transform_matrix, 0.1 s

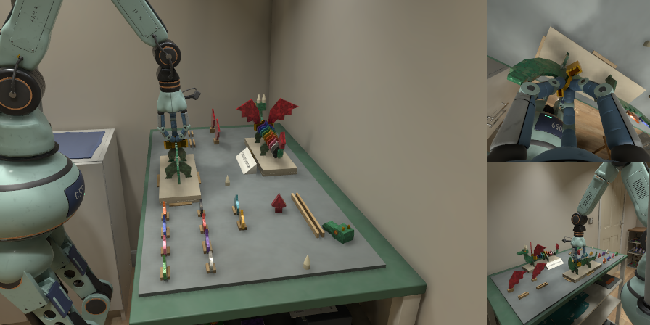R 368 99 121, 3 5 -100, 8 -100 -5, 6, tips 0 -15 147, 8 5 145, -7 5 145. Base. Camera 449 -1036 514, 11 91 -39, 99 -11 1
matrix: 0.996 0.081 0.030 0.368 0.079 -0.995 0.053 0.099 0.034 -0.050 -0.998 0.121; gripper: 0.006; thumb: 0.000 -0.015 0.147; index: 0.008 0.005 0.145; middle: -0.007 0.005 0.145
base: 0.000 0.000 0.000

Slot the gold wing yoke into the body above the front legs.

matrix: 0.996 0.081 0.030 0.368 0.079 -0.995 0.052 0.099 0.035 -0.049 -0.998 0.120; gripper: 0.021; thumb: 0.000 -0.021 0.146; index: 0.017 0.009 0.145; middle: -0.016 0.009 0.145
